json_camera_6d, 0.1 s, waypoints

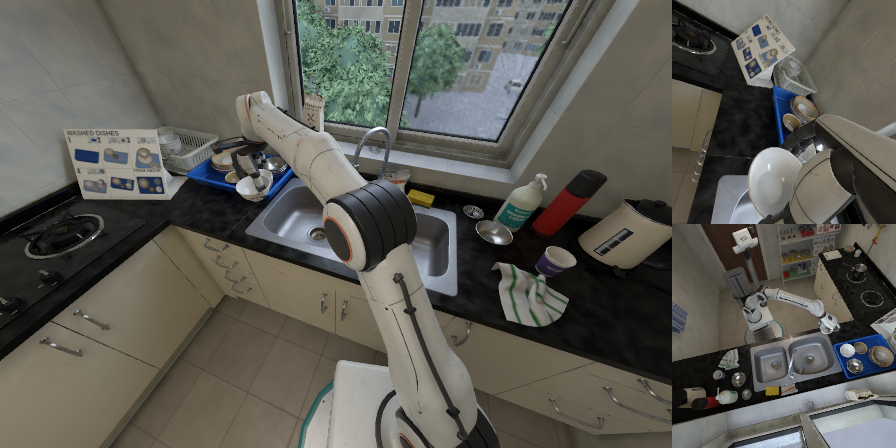R -286 -138 771, 0 71 71, -65 -54 54, 109, tips 21 2 177, 34 133 179, 8 132 178, -14 61 79, -31 60 72. Base. Camera 1480, 0 -70 -71
{"arm": {"position": [-0.286, -0.138, 0.771], "rotation": [-0.763, 0.458, -0.455, -0.646, -0.537, 0.542], "gripper": 0.109, "thumb": [0.021, 0.002, 0.177], "index": [0.034, 0.133, 0.179], "middle": [0.008, 0.132, 0.178], "ring": [-0.014, 0.061, 0.079], "little": [-0.031, 0.060, 0.072]}, "base": [0.000, 0.000, 0.000]}

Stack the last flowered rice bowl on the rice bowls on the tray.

{"arm": {"position": [-0.286, -0.139, 0.771], "rotation": [-0.763, 0.459, -0.455, -0.646, -0.537, 0.543], "gripper": 0.094, "thumb": [0.021, 0.015, 0.178], "index": [0.034, 0.128, 0.179], "middle": [0.009, 0.124, 0.178], "ring": [-0.015, 0.061, 0.079], "little": [-0.030, 0.059, 0.073]}, "base": [0.006, 0.059, -0.059]}
